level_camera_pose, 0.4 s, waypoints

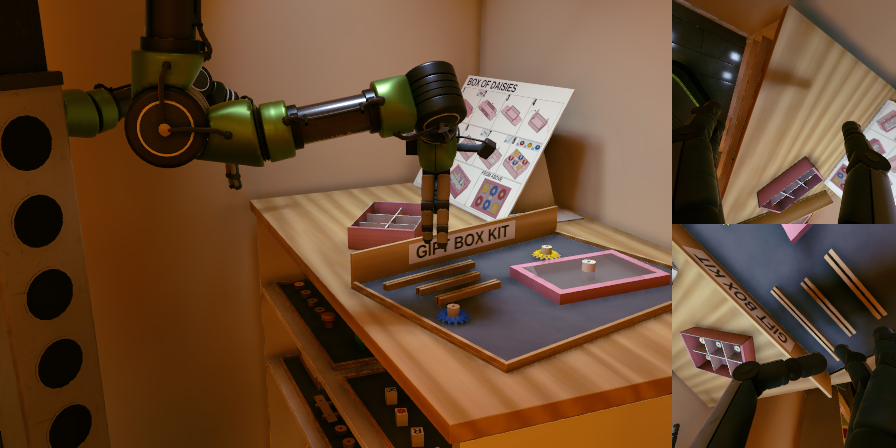R 151 296 1077, 6 95 31, -18 31 -93, 35, tips 0 27 115, 12 94 135, -12 65 147. L -172 304 1514, 33 93 17, 74 -37 56, 126, tips 0 75 146, 12 -74 147, -12 -74 147. Base. Camera 413, -1 28 96, 100 3 0
R538574519506595531482531407035t500500500i500500500m500500500 L457576629533593517574463556126t500500500i500500500m500500500 B500500500

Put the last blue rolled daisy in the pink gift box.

R540581496504596529485529405035i500501500 Lt500500499
